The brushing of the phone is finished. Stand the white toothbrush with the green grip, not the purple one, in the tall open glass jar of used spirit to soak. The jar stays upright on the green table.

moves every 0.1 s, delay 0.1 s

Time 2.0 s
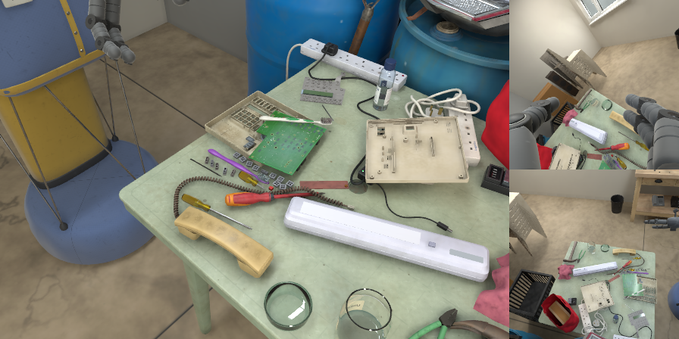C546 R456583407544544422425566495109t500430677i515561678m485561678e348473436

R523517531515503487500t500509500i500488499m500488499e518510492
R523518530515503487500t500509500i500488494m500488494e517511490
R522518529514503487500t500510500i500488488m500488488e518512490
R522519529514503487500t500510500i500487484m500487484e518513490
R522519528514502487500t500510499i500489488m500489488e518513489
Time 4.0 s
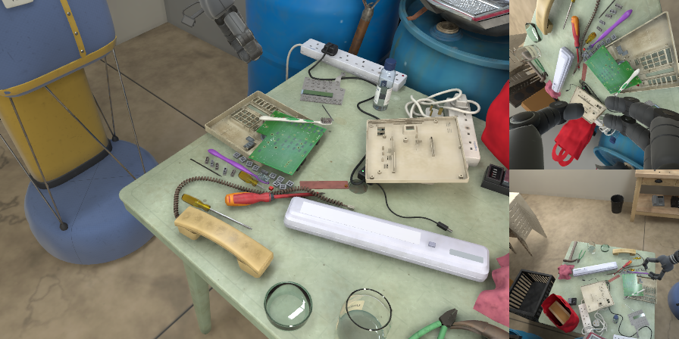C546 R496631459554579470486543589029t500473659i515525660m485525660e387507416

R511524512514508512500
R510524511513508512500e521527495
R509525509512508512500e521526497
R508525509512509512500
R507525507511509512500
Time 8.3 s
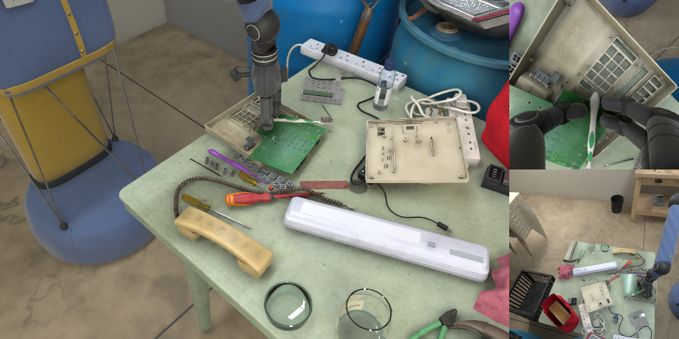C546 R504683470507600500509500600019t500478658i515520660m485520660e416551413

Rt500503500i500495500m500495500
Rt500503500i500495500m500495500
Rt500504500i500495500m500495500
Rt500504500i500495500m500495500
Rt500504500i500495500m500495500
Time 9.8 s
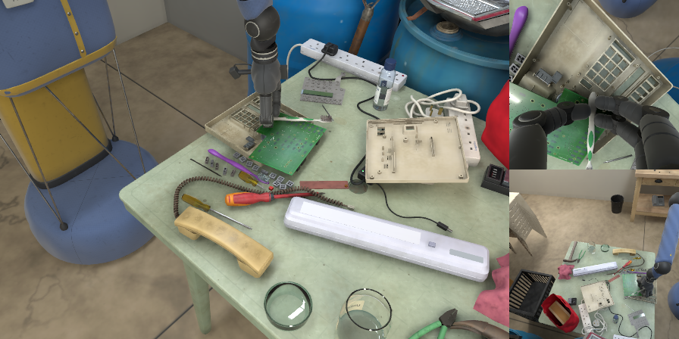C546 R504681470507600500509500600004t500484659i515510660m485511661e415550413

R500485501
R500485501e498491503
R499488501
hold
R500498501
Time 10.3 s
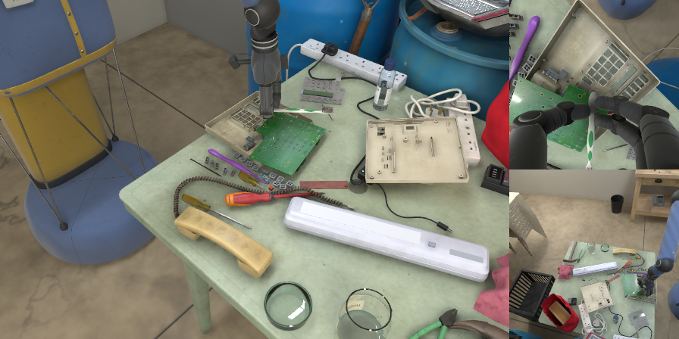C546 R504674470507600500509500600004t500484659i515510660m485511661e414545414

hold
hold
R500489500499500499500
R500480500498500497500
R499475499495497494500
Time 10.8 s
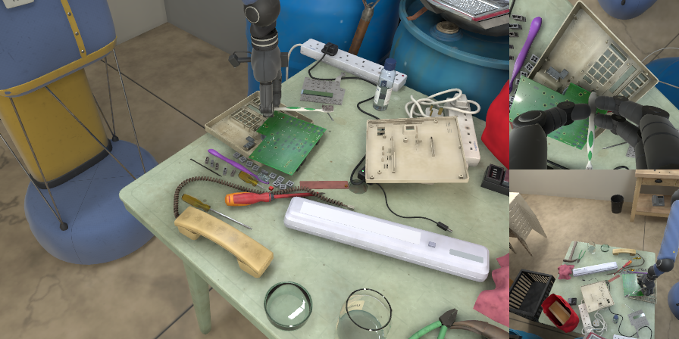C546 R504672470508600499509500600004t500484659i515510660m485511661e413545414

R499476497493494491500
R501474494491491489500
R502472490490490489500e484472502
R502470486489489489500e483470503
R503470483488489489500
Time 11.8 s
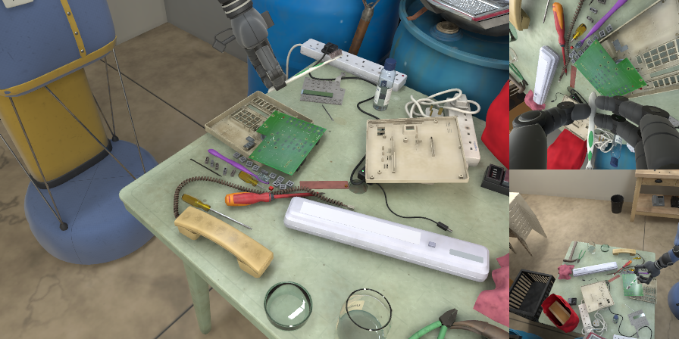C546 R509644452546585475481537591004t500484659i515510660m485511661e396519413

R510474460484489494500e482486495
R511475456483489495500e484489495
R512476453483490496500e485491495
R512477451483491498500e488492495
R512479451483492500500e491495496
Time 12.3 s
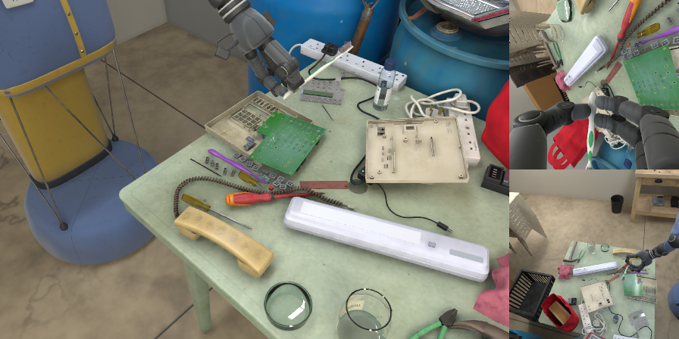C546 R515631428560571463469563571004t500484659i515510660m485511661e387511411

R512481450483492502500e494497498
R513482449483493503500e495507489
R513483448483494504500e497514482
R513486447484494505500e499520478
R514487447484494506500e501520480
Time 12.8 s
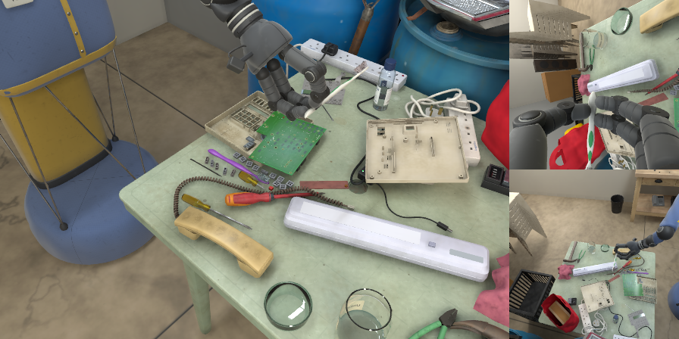C546 R523622401562562452457578545004t500484659i515510660m485511661e383511407

R514488448484495508500e503523481
R514489448485495509500e505523484
R513490448486496510500e506524485
R513490447486496511500e509523489
R514491447486495512500i500497499m500495496e512525490
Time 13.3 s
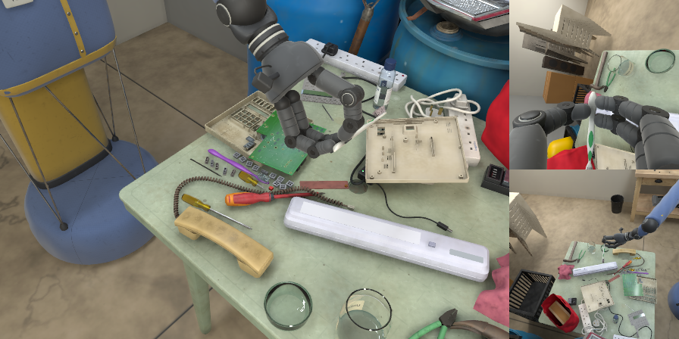C546 R531616373558558442441578519004t500484659i515510660m485511661e383521398

R514493448487495513500e515525493
R514493447487495514500e517528494
R514496450487495514500e520528498
R513497451487495515500e522530500
R513497452488495515500e524530502
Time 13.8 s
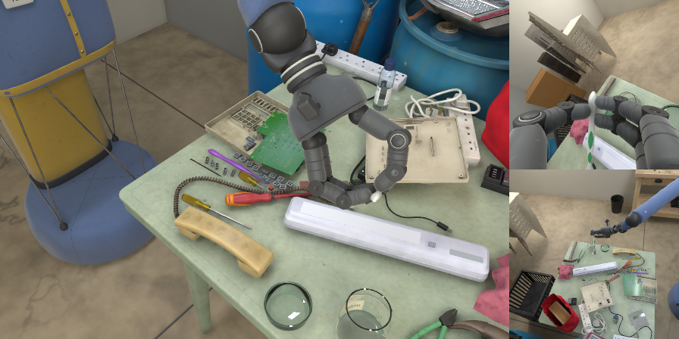C546 R539614345549557434422563496004t500484659i515510660m485511660e390532396

R512499455489495515500e526531504
R512500457489494515500e527531507
R511501462489494516500e528535509
R510503466489494516500e527536511
R509504470490493515500e528535511
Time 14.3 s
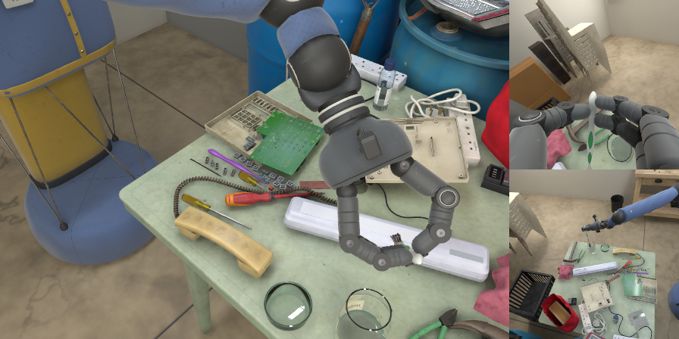C546 R545614321540556428409536477004t500484659i515510660m485511660e402546399

R507504475491493515500e525534512
R505504483492493513500e521530510
R504505490493494511500e517527508
R503504494495494509500
R501504497496495508500
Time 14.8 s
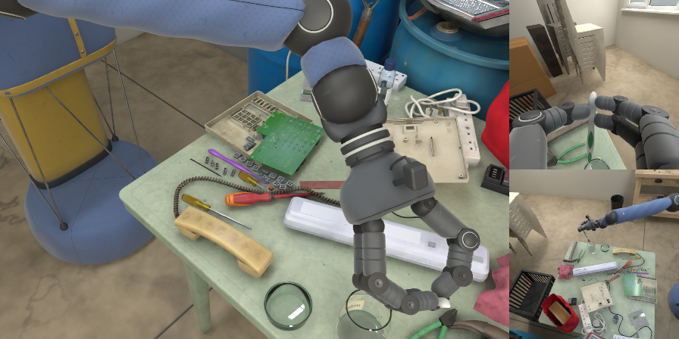C546 R549617310536555425408509463004t500484659i515510660m485511660e411559403

R500502499497496506500
R500500502498498503500
hold
hold
hold
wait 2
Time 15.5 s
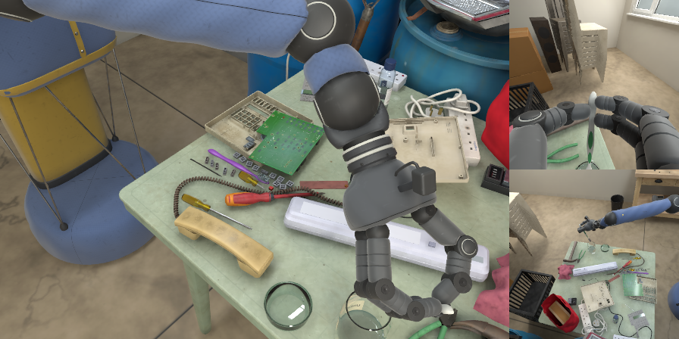C546 R549619309535555424409501458004t500484659i515510660m485511660e413561404

R499498503
hold
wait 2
R498506507497500499500
R497513512494499498500
R495520515492499497500
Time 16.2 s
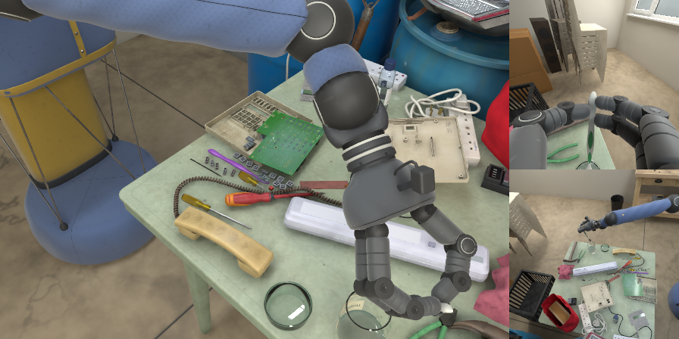C546 R549619310536554424409501458004t500484659i515510660m485511660e412560403

R494523516491499496500e490511483
R495529517491499496500e491519483
R494532515492500496500e495523487
R494532514493500497500
R496529513494500498500t500506497m500495498
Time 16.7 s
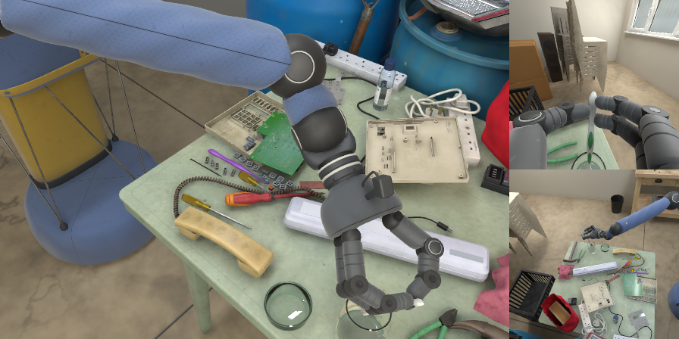C546 R546633317540540417410501457004t500484659i515510660m485511660e406563395

R497523511496500498500
R497521509497500498500
R497516506
R498512505498500500500
R499505503
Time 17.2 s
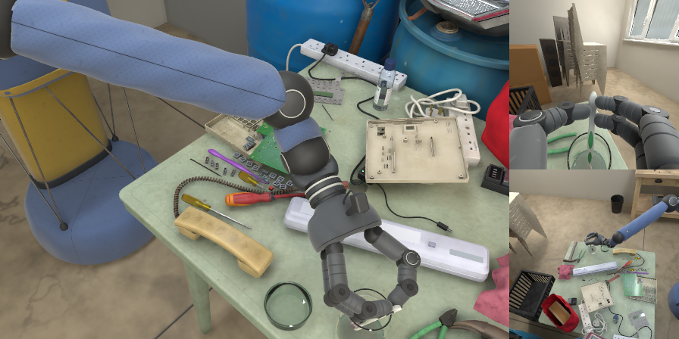C546 R544646321541532415410501457004t500484659i515510660m485511660e406570393

hold
hold
hold
R500500502
R500502502e500512497
R499503502e499514495
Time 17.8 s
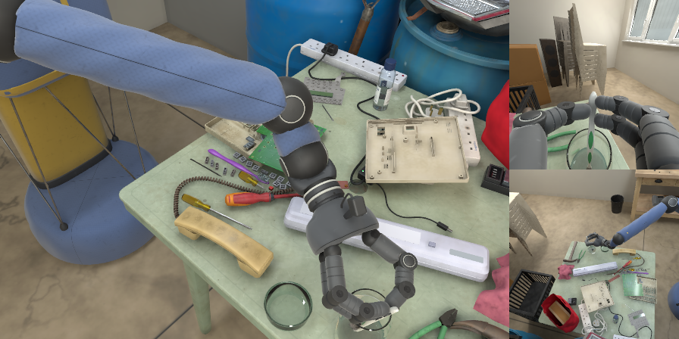C546 R544648322541531414410501457004t500484659i515510660m485511660e407571394

R498504501e498515494
R500502501
R500502501500500499500
R500498502500500500500
hold
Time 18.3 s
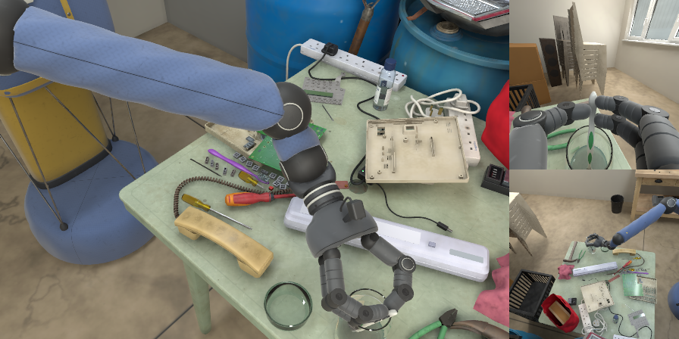C546 R544650322541531414410501457004t500484659i515510661m485511660e405575391

hold
hold
hold
hold
Rt500503498m500497498
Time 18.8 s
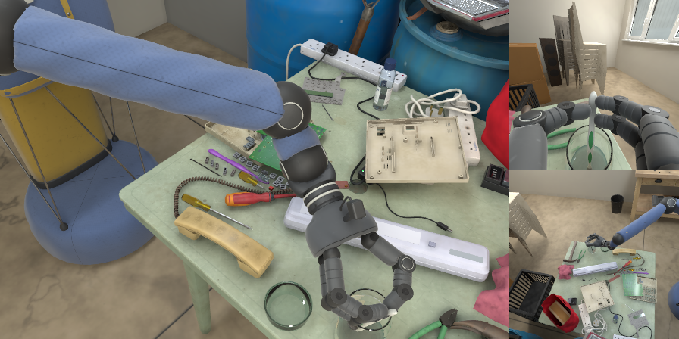C546 R543650322541532414410501457004t500484659i515510661m485511660e405574391

Rt500501500i500499500m500499500
Rt500499500i500501500m500501500
Rt500497500i500503500m500503500
Rt500496500i500505500m500504500
Rt500493500i500510500m500509500
Rt500496500
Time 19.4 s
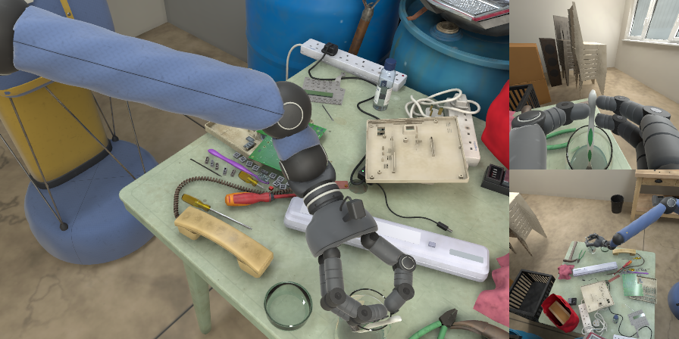C546 R543650322541532414410501457009t500482659i515513661m485513660e405574391

hold
hold
hold
R499497503t500496500i500504500m500504500
R496495508t500488500i500512500m500513500
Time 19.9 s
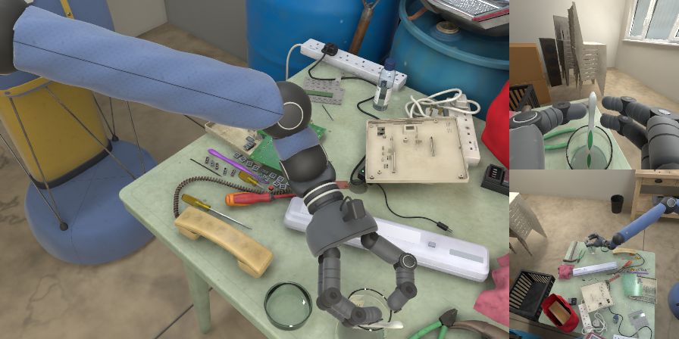C546 R543650322541532414410501457021t500478659i515521661m485521660e405574391

R494491515t500484506i500520510m500520510
R491487520501500500500t500479516i500525517m500525517
R490482524503500501500t500472517i500521514m500521514
R489476526505501502500t500470511i500521507m500521507
R489472527506501503500t500471504i500527503m500528503
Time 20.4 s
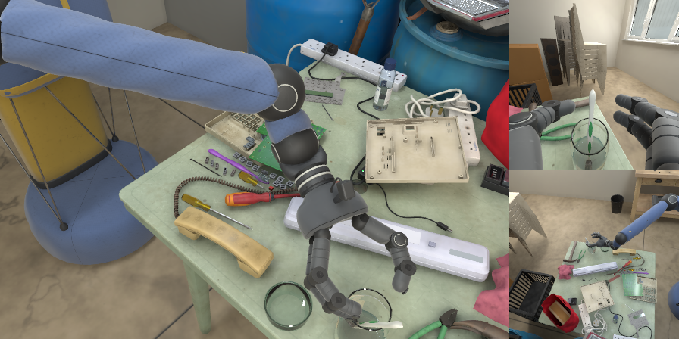C546 R540645329541533415410501457073t500453673i515548676m485548675e402569389

R489467527507500504500t500474500i500526501m500526502
R489466525508500504500t500475499i500529500m500529500
R491467522509501504500i500518500m500518500
R493472517508501504500t500490499i500512499m500512499
R495476513507501503500t500498500i500504500
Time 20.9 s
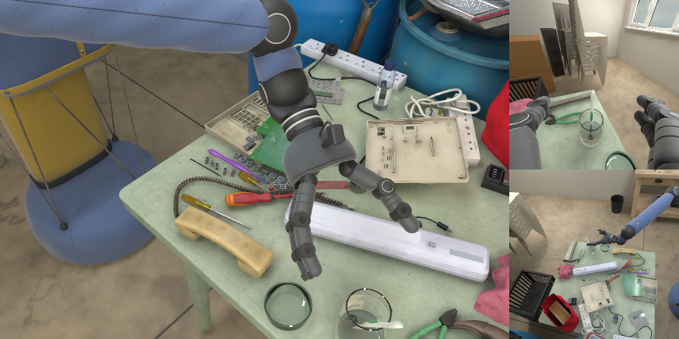C546 R534630342539546420410501457152t500411677i515587678m485587678e397558388

R496482510505500502500t500499500m500501500
R498489506
R500494502501500501500
hold
R500499502
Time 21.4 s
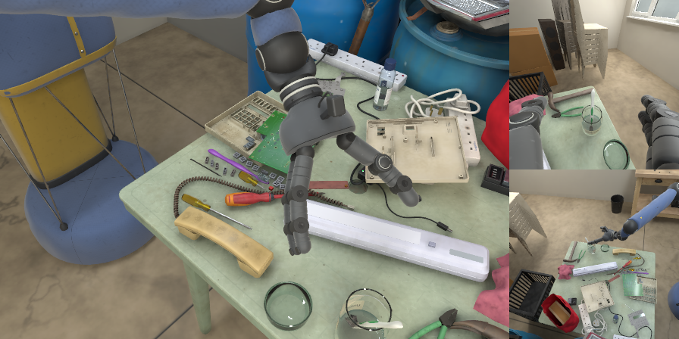C546 R532623346537553424410501457152t500407676i515591678m485591678e396553389

hold
hold
hold
hold
hold
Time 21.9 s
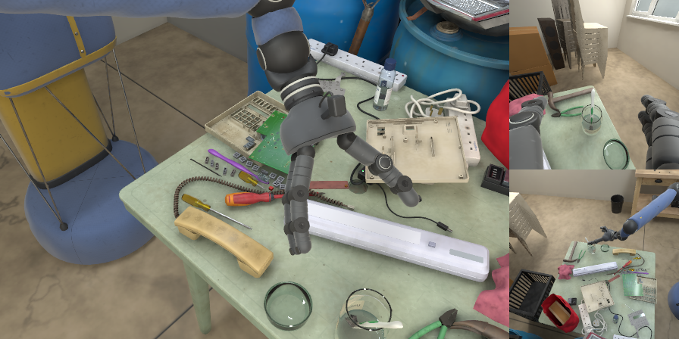C546 R532623346537553424410501457152t500407676i515591678m485591678e396553389

hold
hold
R500498501
hold
hold
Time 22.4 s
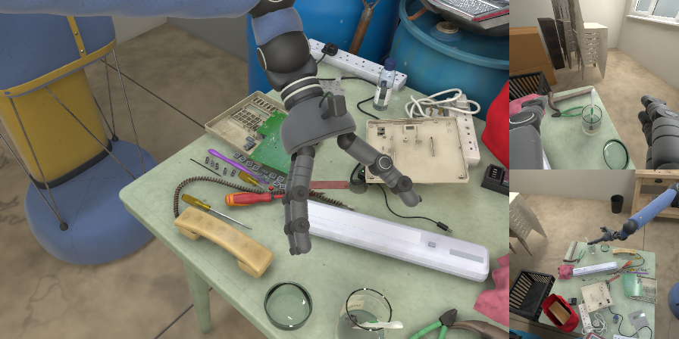C546 R532623346537553424410501457152t500407676i515591678m485591678e396553389

done
